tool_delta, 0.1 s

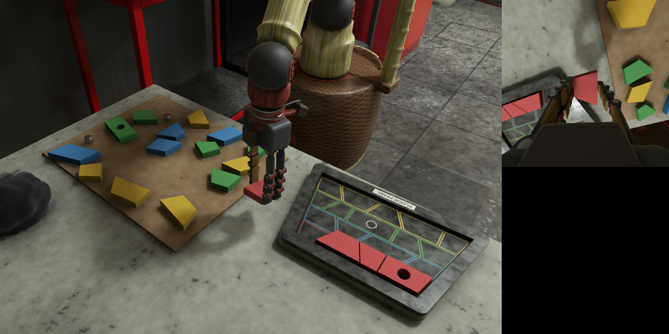R 39 603 665, -1 100 -1, -58 0 81, 50. Base. Camera 709, 1 64 77, 100 -2 0

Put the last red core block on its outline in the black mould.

R489480501500500520494 B500500500
